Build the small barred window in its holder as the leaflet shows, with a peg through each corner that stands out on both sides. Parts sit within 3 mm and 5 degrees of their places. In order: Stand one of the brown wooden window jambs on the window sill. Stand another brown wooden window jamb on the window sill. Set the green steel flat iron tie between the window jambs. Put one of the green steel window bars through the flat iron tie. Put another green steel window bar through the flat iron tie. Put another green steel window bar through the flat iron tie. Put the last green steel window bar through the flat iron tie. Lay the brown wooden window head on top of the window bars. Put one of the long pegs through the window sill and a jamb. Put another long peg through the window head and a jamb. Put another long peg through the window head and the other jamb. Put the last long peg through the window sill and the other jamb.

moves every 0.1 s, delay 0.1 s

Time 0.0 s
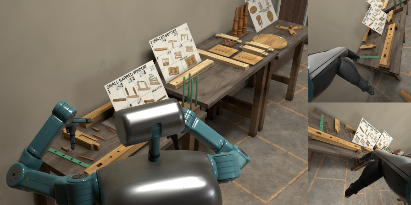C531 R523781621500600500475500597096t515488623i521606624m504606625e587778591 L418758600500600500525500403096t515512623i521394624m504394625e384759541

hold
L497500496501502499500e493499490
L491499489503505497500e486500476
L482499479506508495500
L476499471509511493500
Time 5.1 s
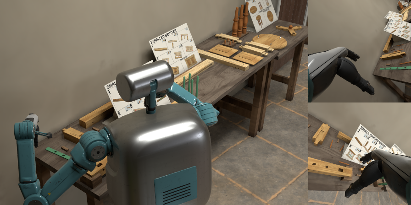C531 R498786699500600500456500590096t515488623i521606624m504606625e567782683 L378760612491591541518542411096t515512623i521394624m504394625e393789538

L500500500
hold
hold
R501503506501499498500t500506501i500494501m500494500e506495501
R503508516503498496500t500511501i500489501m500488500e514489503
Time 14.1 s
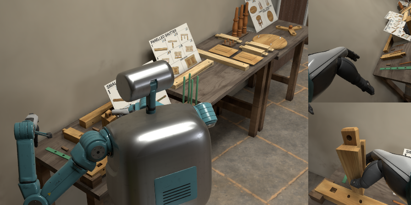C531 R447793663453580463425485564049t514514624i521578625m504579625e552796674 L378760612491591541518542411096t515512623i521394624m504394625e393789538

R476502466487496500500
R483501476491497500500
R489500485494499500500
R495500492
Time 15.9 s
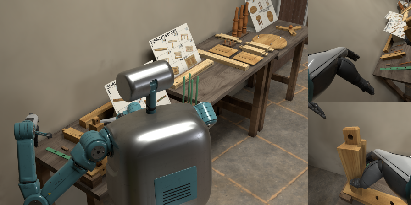C531 R436795646456571445421500562049t515514624i521578625m504578626e539799667 L378760612491591542518542411096t515512623i521394624m504394625e393789538

hold
hold
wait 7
R501502501501499500500
R501505501
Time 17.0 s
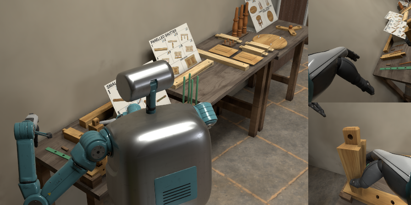C531 R436796645456571445421500562049t515514624i521578625m504578626e539800666 L378760612491591542518542411096t515512623i521394624m504394625e393789538

R501507500
R500507500
R500508500
R501509500
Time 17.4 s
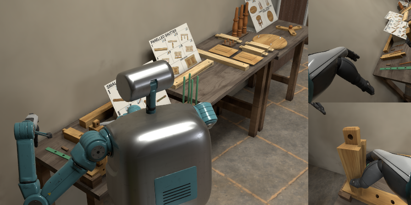C531 R436799646457572445421499561049t515514624i521578625m504578626e541801666 L378760612491591542518542411096t515512623i521394624m504394625e393789538

R501511500
R500512500
R500512500
R500510500t502531492
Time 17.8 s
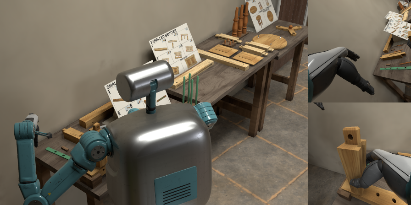C531 R437804646457572445421499561049t515514624i521578625m504578626e543802664 L378760612491591542518542411096t515512623i521394624m504394625e393789538

hold
R501503500500500499500
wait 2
R500503500t501516498i499490499m500494499
Rt500499500i500499500m500499500
R500502500i500501500m500501500
Rt500499500i500502500m500502500
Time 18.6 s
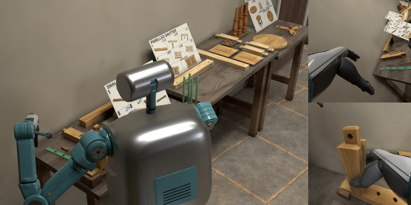C531 R436806646457572445421499561050t516513624i521578625m504579626e543803664 L378760612491591542518542411096t515512623i521394624m504394625e394789538

R501500499t500499500i500502500m500502500
R501498501t500498500i500503500m500503500
R504492505t499493500i500509500m500508500
R508486511t499490500i500511500m500511500
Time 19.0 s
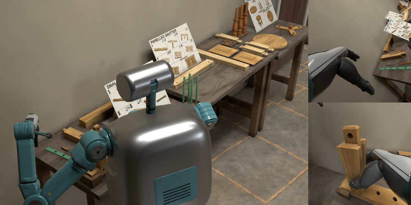C531 R437806646457572445421500561055t516511624i522581625m504581626e543803664 L378760612491591542518542411096t515512623i521394624m504394625e393789538

R511481514t499493500i500507500m500507500
R512481515500499500500
R510484512
R507489508
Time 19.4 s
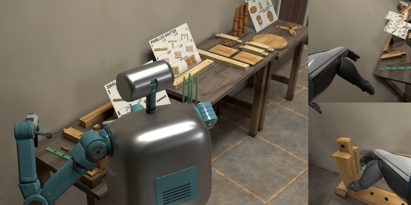C531 R441799651457572445421499561073t515503624i522591625m504591626e545800668 L378760612491591542518542411096t515512623i521394624m504394625e393789538

R504494504
hold
hold
hold
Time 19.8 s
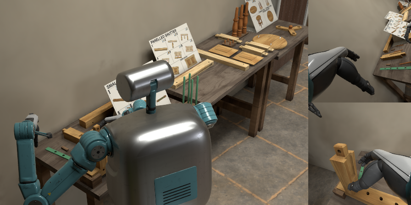C531 R443796653458572445420500561074t515502624i522591625m504591626e547798670 L378760612491591542518542411096t515512623i521394624m504394625e393789538

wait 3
R509496504500499499500 L502506509500502501500t500495501i500505501m500506500
R520493509500497497500 L505513519501504502500t500489501i500511501m500511500
R532489516500496495500 L507521530501506504500t500489501i500512501m500512500
R540487518500495493500 L508526537501507505500t500496501i500502500m500501500
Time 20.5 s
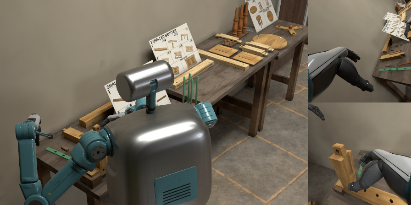C531 R448794655461573444419502559074t515502624i522591625m504591626e549797672 L379763617491590542514543411087t515504624i521403626m504402625e394790538

R545485520500494492500 L509528542501508505500t500487501i500507501m500503500
R546484520499493492500 L510529544501508505500t500496500i500504500m500504500
R547484520499494493500 L511530545501509506500t500499499i500503499m500505500
R548484520500495494500 L511529545500509507500t500501500i500499500m500502500
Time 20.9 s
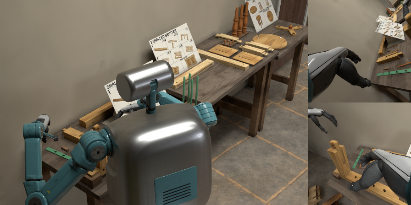C531 R467788664473576441415510552074t515502624i522591625m504591626e562789679 L382775634490589544500544410072t515495625i521410626m504407625e395793541

R549484520500496495500 L512529545499509508500t500488500i500507500m500505500
R548484521500497496500 L512528545498508508500t500497500i500503500m500501500e495505528
R548485521 L513528545498508509500t500493500i500506500m500503500e497507534
R549485521500500499500 L514527546497508509500t500507499i500495500m500499500e498507537
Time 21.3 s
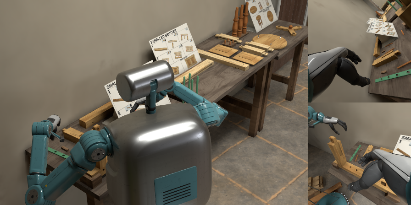C531 R487782672480578441414515548074t515502624i522591625m504591626e577781681 L387787653485589543485541410064t515491625i521414626m504410625e393794550

R550485520501501500500 L514528546496508510500m500499500e501506539
R549484520502502501500 L514527546497508509500
R549485519503503502500 L515528545498508509500
R549485519504504502500 L515529544498508509500
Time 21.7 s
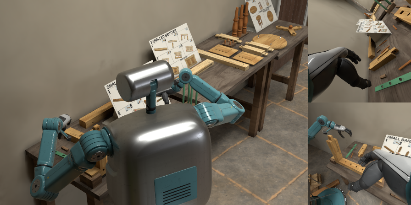C531 R508775681478579443415513551074t515502624i522591625m504591626e595773675 L393799672479589541469533411072t515496624i521409626m504410625e393797566

R549485519505504502500 L515528543499507508500
R547485518506505502500 L515527542500507507500
R544485517507505502500e522494474 L514527540500506506500
R541486516509505502500 L513526537500506506500
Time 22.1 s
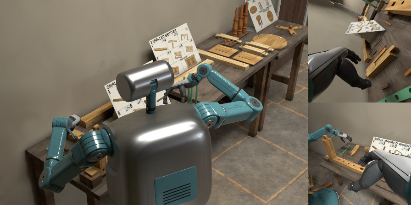C531 R527769689471582451418506557074t515502624i522591625m504591626e613762663 L399811690474587542457528414073t515497624i521409626m504409625e397799581

R543487516509506503500 L512524535501506505500
R547486517510507503500 L511522533501505504500
R546486516511508503500 L509518527501504504500
R541488515510507502500 L507513519501503503500
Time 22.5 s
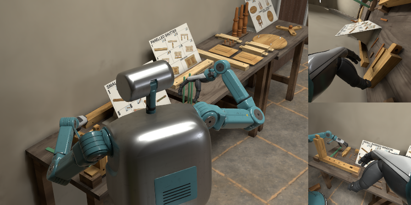C531 R545763696463587466424493564074t515502624i522591625m504591626e614770656 L404820704471585544448525418073t515497624i521409626m504409625e403799593

R532491512507505502500 L504507511
R522493508505504501500 L502503505
R513496505
R505499502501501500500
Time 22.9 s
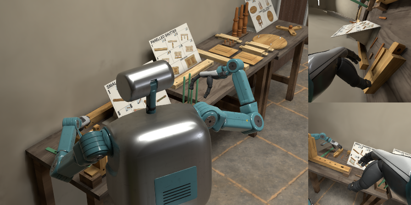C531 R557759701459588478429484569074t515502624i522591625m504591626e613775653 L405823708470584545446524419073t515497624i521409626m504409625e405798597

hold
hold
R500500500
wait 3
L498511502
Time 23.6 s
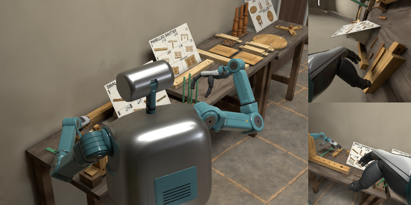C531 R558759701458588478429484569074t515502624i522591625m504591626e613775653 L405823708470584545446524419073t515497624i521409626m504409625e405798597

L496522505500501501500
L495528507
L495527507
L497524506
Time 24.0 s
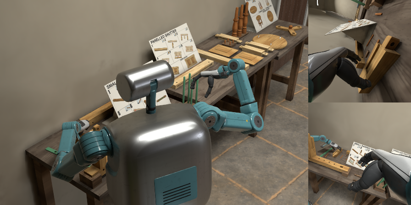C531 R558759702459588478429484569074t515502624i522591625m504591626e613775653 L404832710470584545445524420073t515497624i521409626m504409625e406798598

L497519505
L497515504
L498512503
L499508502
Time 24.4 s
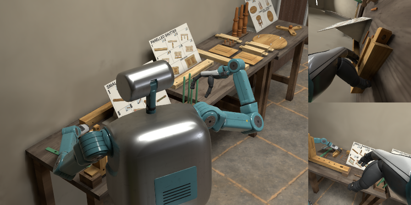C531 R558759701459588478429484569074t515502624i522591625m504591626e613775653 L402839712470584545445524420073t515497624i521409626m504409625e408798601

hold
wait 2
Lt500493500i500503500m500505500
hold
Li500503500m500505500
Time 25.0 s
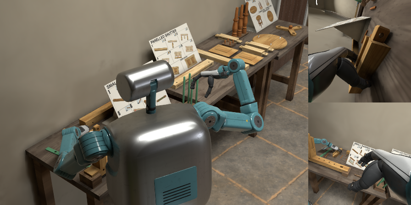C531 R558759701458588478429484569074t515502624i522591625m504591626e613775653 L402841712470584546445524420071t515495624i521410626m504410625e408798602

Lt500495500i500503500m500505500
Lt500495500i500503500m500505500
Li500503500m500505500
Lt500501500i500504500m499500500
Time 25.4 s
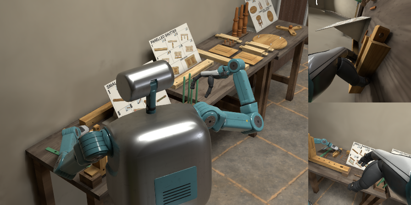C531 R558759701458588478429484569074t515502624i522591625m504591626e613775653 L402841712470584546445524420058t515488624i521414626m504417625e408798602

hold
Li500504500
Li500504500
Li500504500m501501500
Lt500499500i500500499
Lt500488499i500507499m501504499
Lt501477497i500514498m500508499
Lt502469494i500520497m500511498
Lt502471494
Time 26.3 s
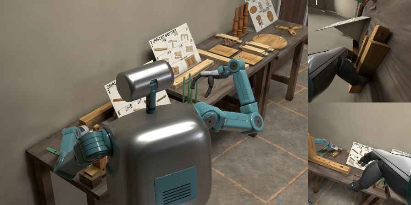C531 R558759701458588478429484569074t515502624i522591625m504591626e613775653 L402841712470584545445524420052t515486624i521421625m504418625e408798602

Lt502469493i499521496m500512497
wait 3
L500490500
L500479500500501501500
L500467500500502503500
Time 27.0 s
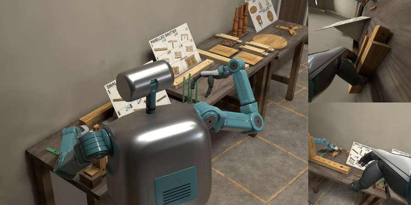C531 R558760702458588478429484569074t515502624i522591625m504591626e613775653 L402840712470584545445523420051t515486624i521422625m504419625e408798601

L502463500499504505500
L504463500499507510500
L505466500498510514500
L506468499498511516500
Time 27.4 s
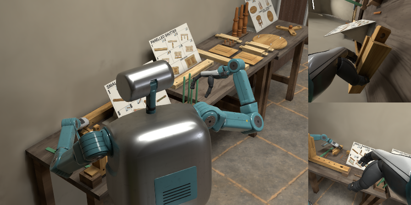C531 R558759702458588478429484569074t515502624i522591625m504591626e613775653 L403826712466582546439518423051t515486624i521422625m504419625e404795602

L505469499498511516500
L505470499497511516500
L505470500497511516500
L505471500497512517500
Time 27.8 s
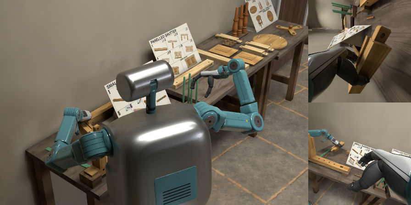C531 R558759702458588478429484569074t515502624i522591625m504591626e613775653 L404813712455574550425500433051t515486624i521422625m504419625e400789604

L505471499498512517500
L505470499498511516500
L505470499497511516500
L506470499497511516500
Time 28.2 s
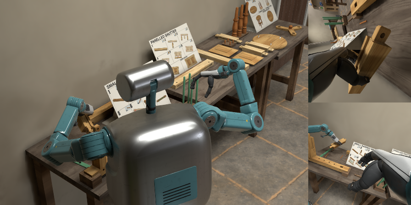C531 R558759702459588478429484569074t515502624i522591625m504591626e613775653 L406801712447564555418478447051t516486624i521422625m504419625e396782608

L505471499497511516500
L506472499498511516500
L507473499498511516500
L509475498497511516500
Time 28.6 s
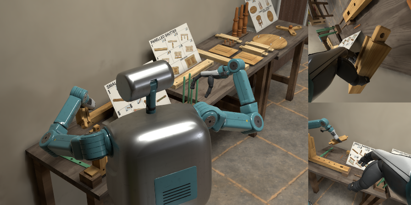C531 R558759702459588478429484569074t515502624i522591625m504591626e613775653 L408789712443553562418457462051t516486624i521422625m504419625e394773612

L511477498497511517500
L513480498497511517500
L515481498498511516500
L517483498498511516500m500510499
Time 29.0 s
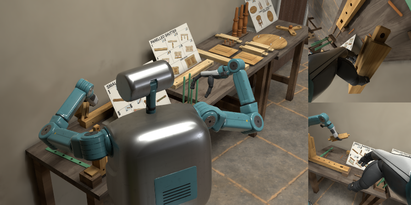C531 R558759702459588478429484569074t515502624i522591625m504591626e613775653 L412779712442542570426437476051t516486624i521422625m504419625e394766616

L518486498497511516500
L521488498497511516500
L523490498497511516500
L525493498498511516500
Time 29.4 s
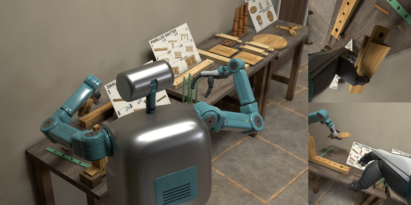C531 R558759702459588478429484569074t515502624i522591625m504591626e613775653 L420772711445532577440421490051t516486624i521421625m504419626e396761620

L527495498498512516500
L529497497497512517500
L531498497497511517500
L532500497497511516500
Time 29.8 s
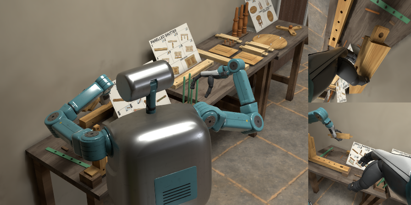C531 R558759702459588478429484569074t515502624i522591625m504591626e613775653 L431770711453522585460408502051t516486624i521421625m504419626e400757625

L533500498498511516500
L532500498498511516500
L532500497497511516500
L532500497497511516500
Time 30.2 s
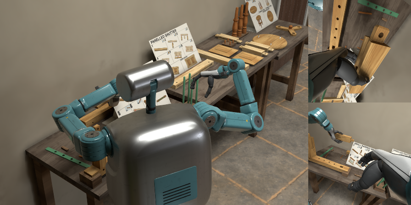C531 R558759702459588478429484569074t515502624i522591625m504591626e613775653 L445770710462515591484402510051t515486624i521421625m504419626e407753630

L532500497498511516500
L530501498498512516500
L528501498497512516500
L526502498497511516500
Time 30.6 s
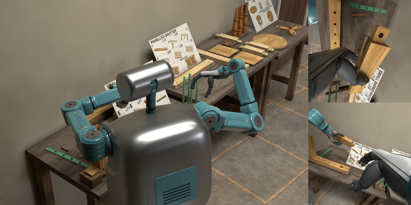C531 R558759702459588478429484569074t515502624i522591625m504591626e613775653 L459770709475511596509401514051t515486624i521421625m504419626e415749635

L524503498498511516500
L522504498498511517500
L519504498497511517500
L517505499497511516500
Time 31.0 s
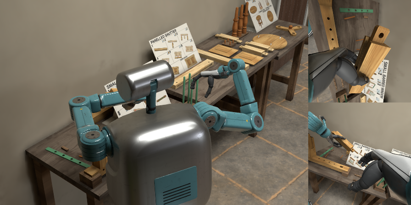C531 R558759702459588478429484569074t515502624i522591625m504591626e613775653 L470771709488510599535407514051t515486624i521421625m504419626e423746638

L515506499497512516500
L513507499498512516500
L511507499498511516500e507505502
L509508499498511516500e505515501
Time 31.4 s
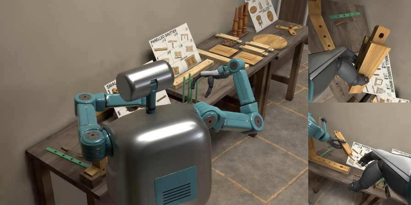C531 R558759702459588478429484569074t515502624i522591625m504591626e613775653 L477774708502513599557419510051t514486624i521421625m504419626e427743640

L507510499497511516500e502518500
L505510500497511516500e501513499
L504511500498511517500e500512499
L503510500498511517500e498510498
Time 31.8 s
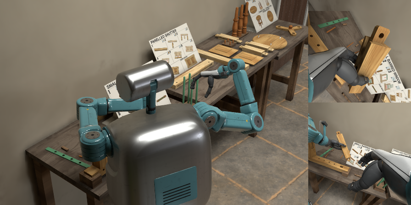C531 R558759702458588478429484569074t515502624i522591625m504591626e613775653 L480778708514519597576435502051t514486624i521421625m504419626e429749640

L503511499498511516500e497513498
L503510500498511516500e497514497
L503512500497512516500e496513497
L503511500497512516500e497511497
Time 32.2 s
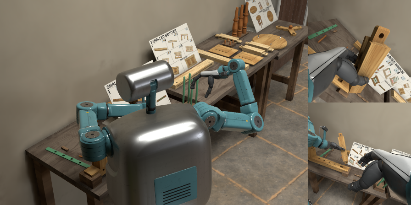C531 R558760702458588478429484569074t515502624i522591625m504591626e613775653 L482783708524527593588454490051t514486624i521421625m504419626e428754639

L503511500498511516500t504469493m501511498e497508498
L504510500498511516500e498502499
L504510500498511517500e500487502
L504509500498511516500e503474505
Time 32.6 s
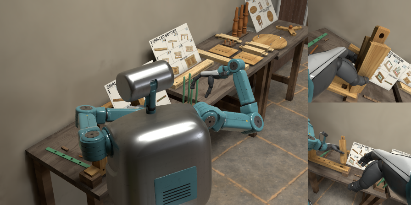C531 R558760702458588478429484569074t515502624i522591625m504591626e613775653 L484789708531537588594475477051t514486624i521422625m504419626e427757638

L503509500498510515500e507470506
L501506500498506509500e504480503
hold
hold
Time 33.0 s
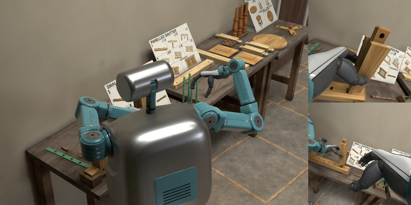C531 R558759702458588478429484569074t515502624i522591625m504591626e613775653 L485793708535546582593494464051t514486624i521422625m504419626e429748640

L500499500500500500500t505469493
hold
L500500500500501502500
L501503500499504505500e505489502
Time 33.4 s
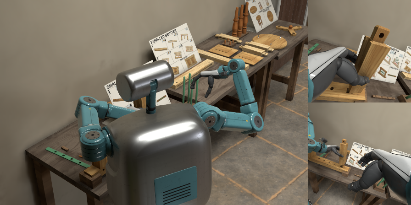C531 R558760702458588478429484569074t515502624i522591625m504591626e613775653 L485793708535546582593494464051t515486624i521422625m504419626e429748640

L501504500499505507500
L501503500499504506500e504488501
hold
hold
